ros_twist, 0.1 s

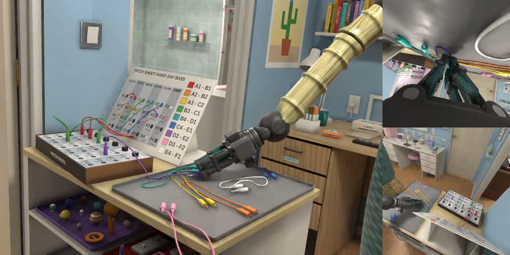R 687 -83 861, 46 71 -53, -84 55 0, 6. Base. Camera -20 678 1217, 69 -68 -23, -69 -72 8

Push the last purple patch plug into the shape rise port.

twist: {linear: {x: 0.005, y: 0.016, z: 0.148}, angular: {x: -0.21, y: 0.14, z: 0.22}}
gripper: {position: 0.000}
cmd_vel: {linear: {x: 0.000, y: 0.000}, angular: {z: 0.00}}
